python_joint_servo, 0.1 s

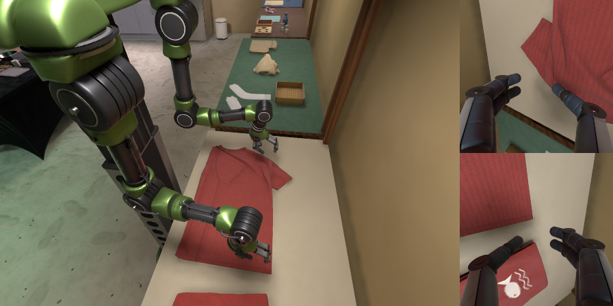R joints 11 -13 112 -3 -113 -11, 412 -278 950, 45 -1 -89, 89 -1 45, 42, tips 0 -30 145, 12 30 146, -12 29 147. L joints 4 -12 112 -1 -114 -4, 421 240 954, 45 0 -89, -89 0 -45, 49, tips 0 34 146, 12 -33 147, -12 -33 147. Torso joints 793. Base. Camera 399 -549 1748, -15 68 -72, 98 17 -5
right.servo_j([0.190, -0.222, 1.962, -0.045, -1.964, -0.192])
right.gripper.move(0.042)
right.move_thumb(0.000, -0.030, 0.145)
right.move_index(0.012, 0.030, 0.146)
right.move_middle(-0.012, 0.029, 0.147)
left.servo_j([0.064, -0.205, 1.960, -0.019, -1.986, -0.074])
left.gripper.move(0.049)
left.move_thumb(0.000, 0.034, 0.146)
left.move_index(0.012, -0.033, 0.147)
left.move_middle(-0.012, -0.033, 0.147)
torso.move(0.793)
base.move(0.000, 0.000, 0.000)

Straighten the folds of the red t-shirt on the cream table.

right.servo_j([0.156, -0.171, 1.849, -0.044, -1.944, -0.161])
right.gripper.move(0.044)
right.move_thumb(0.000, -0.031, 0.145)
right.move_index(0.012, 0.030, 0.147)
right.move_middle(-0.012, 0.030, 0.147)
left.servo_j([0.013, -0.124, 1.826, -0.006, -1.981, -0.019])
